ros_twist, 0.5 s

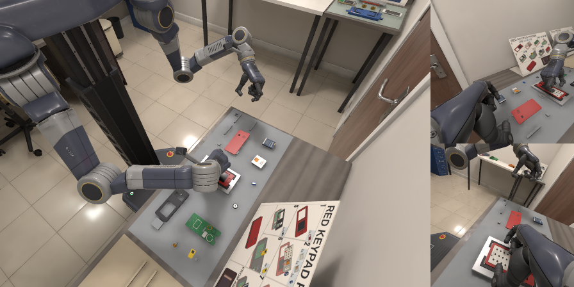R 433 16 35, -31 0 -95, 0 100 0, 30, tips 16 16 107, 16 77 108, 6 44 69, -10 41 61, -22 40 55. L 410 295 139, 8 -53 -85, -96 19 -21, 32, tips 16 -15 108, 16 -79 109, 6 -43 74, -10 -40 66, -22 -39 60. Base. Camera 685 -276 736, -34 45 -82, 81 58 -2

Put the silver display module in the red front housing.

right_twist: {linear: {x: 0.000, y: -0.007, z: 0.026}, angular: {x: 0.01, y: 0.01, z: -0.09}}
right_gripper: {position: 0.030}
right_thumb: {thumb_x: 0.000, thumb_y: 0.000, thumb_z: 0.000}
right_index: {index_x: 0.000, index_y: 0.000, index_z: 0.000}
right_middle: {middle_x: 0.000, middle_y: -0.001, middle_z: 0.005}
right_ring: {ring_x: 0.000, ring_y: 0.001, ring_z: 0.005}
right_little: {little_x: -0.001, little_y: 0.000, little_z: 0.003}
left_twist: {linear: {x: 0.015, y: -0.013, z: -0.003}, angular: {x: 0.03, y: 0.02, z: 0.15}}
left_gripper: {position: 0.030}
left_thumb: {thumb_x: 0.000, thumb_y: -0.002, thumb_z: -0.002}
left_index: {index_x: 0.000, index_y: 0.003, index_z: -0.001}
left_middle: {middle_x: 0.000, middle_y: 0.000, middle_z: 0.000}
left_ring: {ring_x: 0.000, ring_y: 0.000, ring_z: 0.000}
left_little: {little_x: 0.000, little_y: 0.000, little_z: 0.000}
cmd_vel: {linear: {x: 0.000, y: 0.000}, angular: {z: 0.000}}
